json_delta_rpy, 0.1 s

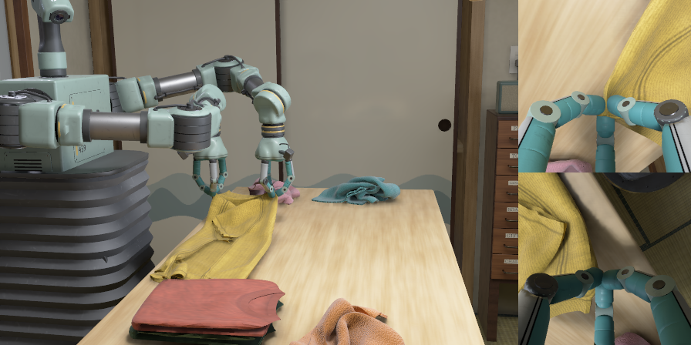R 359 170 912, 0 0 -100, -42 91 0, 0, tips 0 -10 144, 5 2 142, -6 3 143. L 527 174 911, 0 0 -100, -42 -91 0, 3, tips 0 11 143, 8 -3 142, -8 -4 142. Base. Camera 811 -1388 1290, -20 96 -20, 98 20 -3

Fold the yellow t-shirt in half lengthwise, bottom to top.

{"right": {"position": {"x": -0.4, "y": -4.8, "z": 9.4}, "grip": 0.08}, "left": {"position": {"x": -0.2, "y": -5.3, "z": 9.7}, "grip": 0.03}}
